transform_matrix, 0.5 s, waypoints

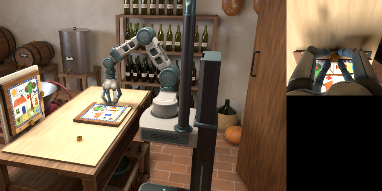R 443 -182 873, 0 0 -100, -72 69 0, 39, tips 0 -29 158, 29 0 158, 0 29 158, -29 0 158. Base. Camera -165 1301 1510, 24 -90 -35, -97 -26 0
matrix: -0.693 -0.721 -0.001 0.443 -0.721 0.693 0.005 -0.182 -0.003 0.004 -1.000 0.873; gripper: 0.039; thumb: 0.000 -0.029 0.158; index: 0.029 0.000 0.158; middle: 0.000 0.029 0.158; ring: -0.029 0.000 0.158
base: 0.000 0.000 0.000

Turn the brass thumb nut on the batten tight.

matrix: -0.460 -0.888 0.005 0.442 -0.888 0.460 -0.001 -0.182 -0.002 -0.005 -1.000 0.873; index: 0.030 0.000 0.158; ring: -0.030 0.000 0.158
